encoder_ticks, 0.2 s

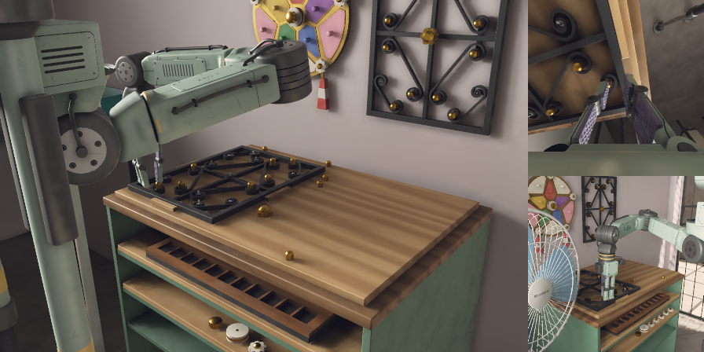R joints 26 101 -86 131 99 -86 31, 507 232 63, 2 0 -100, -96 28 -2, 25. Torso joints 621. Base. Camera -136 -697 477, 70 62 -36, 66 -75 -2
2346,3193,1064,3535,3176,1069,2400,25,621,0,0,2048

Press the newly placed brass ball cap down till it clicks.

2344,3182,1047,3530,3171,1076,2393,24,620,0,0,2048
